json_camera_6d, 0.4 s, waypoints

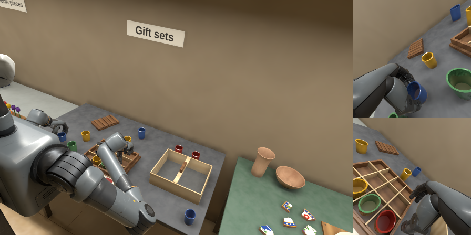R -289 217 1096, -13 84 53, 23 -49 84, 60, tips 17 8 124, 27 84 125, 6 85 124, -13 40 66. L -723 108 1247, -13 83 54, -28 50 -82, 41, tips 16 -18 123, 26 -76 125, 6 -74 124, -13 -40 60. Base. Camera 1737, 12 -84 -53
{"right": {"position": [-0.289, 0.217, 1.096], "rotation": [-0.964, -0.232, 0.128, 0.230, -0.493, 0.839], "gripper": 0.060, "thumb": [0.017, 0.008, 0.124], "index": [0.027, 0.084, 0.125], "middle": [0.006, 0.085, 0.124], "ring": [-0.013, 0.040, 0.066]}, "left": {"position": [-0.723, 0.108, 1.247], "rotation": [0.952, 0.257, -0.165, -0.276, 0.497, -0.823], "gripper": 0.041, "thumb": [0.016, -0.018, 0.123], "index": [0.026, -0.076, 0.125], "middle": [0.006, -0.074, 0.124], "ring": [-0.013, -0.040, 0.060]}, "base": [0.000, 0.000, 0.000]}

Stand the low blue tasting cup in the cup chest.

{"right": {"position": [-0.173, 0.250, 1.067], "rotation": [-0.810, -0.396, 0.432, 0.572, -0.374, 0.730], "gripper": 0.060, "thumb": [0.017, 0.007, 0.124], "index": [0.027, 0.084, 0.125], "middle": [0.006, 0.085, 0.124], "ring": [-0.013, 0.040, 0.066]}, "left": {"position": [-0.651, 0.072, 1.203], "rotation": [0.863, 0.362, -0.351, -0.489, 0.430, -0.759], "gripper": 0.027, "thumb": [0.018, -0.021, 0.123], "index": [0.026, -0.071, 0.125], "middle": [0.006, -0.073, 0.124], "ring": [-0.013, -0.042, 0.059]}, "base": [0.000, 0.000, 0.000]}
